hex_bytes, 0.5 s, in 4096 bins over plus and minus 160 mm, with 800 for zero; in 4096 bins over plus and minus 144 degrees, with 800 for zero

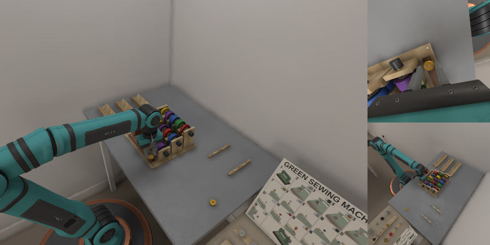R -112 758 733, 1 100 0, -87 0 -49, 31. Camera 811, 4 61 79, 100 -6 0

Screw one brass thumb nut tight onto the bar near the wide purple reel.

8027FC89C8027FF558B71
